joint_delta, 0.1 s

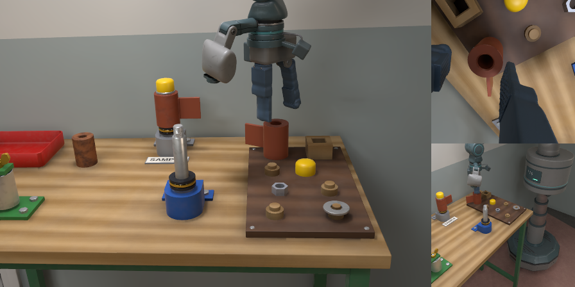R joints 1 50 90 0 39 30, 640 -7 96, 0 0 -100, 51 86 0, 63. Torso joints 330. Camera 424 831 399, 33 -86 -39, -94 -34 -5

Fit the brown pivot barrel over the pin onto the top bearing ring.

R498517496500487502500
